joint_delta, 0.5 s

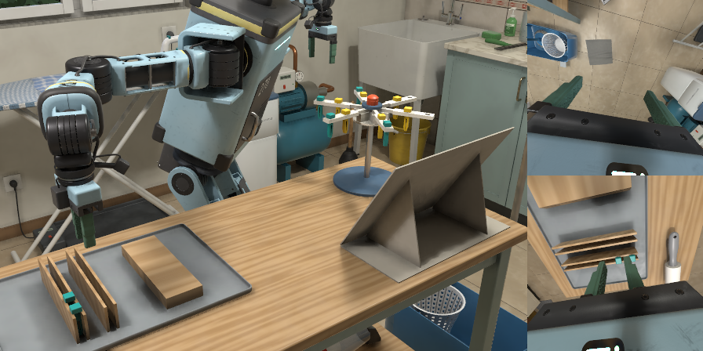R joints 107 135 -91 75 -87 87 -112, -40 -789 191, 0 0 -100, 79 -61 0, 31. L joints 112 129 -80 132 -83 99 -126, 162 539 239, 0 0 -100, -77 64 0, 110. Torso joints 459. Base. Camera 556 -1627 770, -25 87 -42, 96 27 0

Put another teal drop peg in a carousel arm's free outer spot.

R572439378327497424418500 L499500499500499500500500 B500500500
